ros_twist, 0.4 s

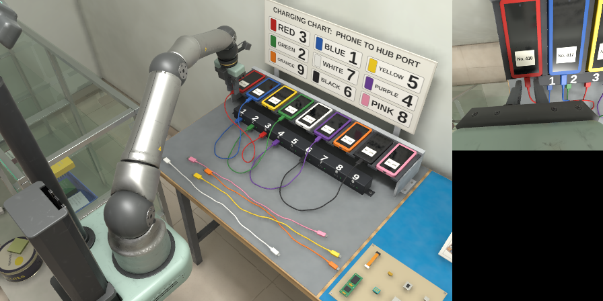R 678 313 924, 8 -1 -100, 1 -100 1, 24. Base. Camera -172 -628 1879, 45 54 -71, 72 -69 -7

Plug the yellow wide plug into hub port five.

twist: {linear: {x: -0.050, y: -0.014, z: 0.043}, angular: {x: 0.00, y: 0.00, z: 0.21}}
gripper: {position: 0.024}
cmd_vel: {linear: {x: 0.000, y: 0.000}, angular: {z: 0.000}}
